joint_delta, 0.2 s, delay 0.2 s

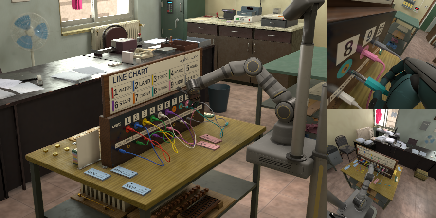R joints 2 41 31 82 114 -75 -34, 589 57 156, 38 1 -93, 1 -100 0, 2, tips 16 28 90, 15 48 91, 6 37 53. Torso joints 553. Base. Camera -736 1932 942, 60 -74 -32, -78 -63 -1

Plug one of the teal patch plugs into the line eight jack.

R494522501460505483465498t503524484i506476479m500500500
